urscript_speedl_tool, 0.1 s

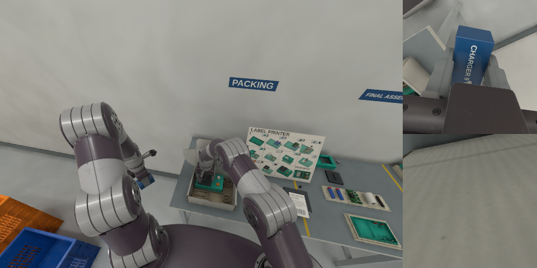R 25 796 430, 0 100 0, 98 0 -19, 78. L -278 676 354, 0 100 1, -64 0 77, 41. Base. Camera 867, 0 71 71, 100 0 0

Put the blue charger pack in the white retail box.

speedl(in_tool([0.002, 0.003, 0.014, 0.00, 0.00, 0.00]), a=5) # right
rq_move(69) # right
speedl(in_tool([0.000, 0.000, 0.000, 0.00, 0.00, 0.00]), a=5) # left
rq_move(150) # left
set_base([0.000, 0.000, 0.00])
